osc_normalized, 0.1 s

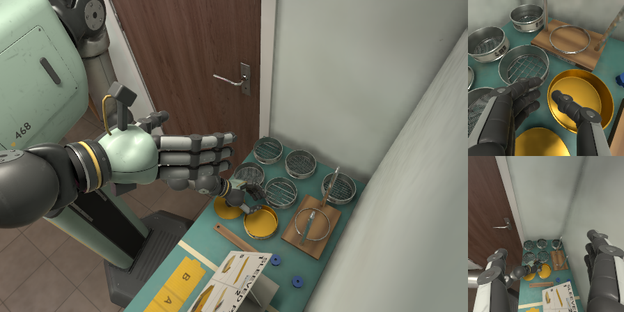R 471 0 648, 35 82 -45, 93 -33 12, 126, tips 0 -75 145, 23 74 147, 0 74 147, -23 74 147. L 525 199 65, 67 27 -69, 28 -95 -11, 17, tips 0 18 145, 23 -17 146, 0 -17 146, -23 -17 146. Base. Camera 657 -240 988, -25 53 -81, 94 35 -6

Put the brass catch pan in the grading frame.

[0.000, 0.000, 0.000, 0.000, 0.000, 0.000, -1.00, 0.000, 0.000, 0.000, 0.000, 0.000, 0.000, 0.000, 0.000, 0.000, 0.000, 0.000, 0.000, 0.005, 0.000, -0.053, 0.000, 0.000, 0.000, 0.76, 0.000, -0.012, 0.000, 0.000, 0.008, -0.001, 0.000, 0.008, -0.001, 0.000, 0.008, -0.001, 0.000, 0.000, 0.000]
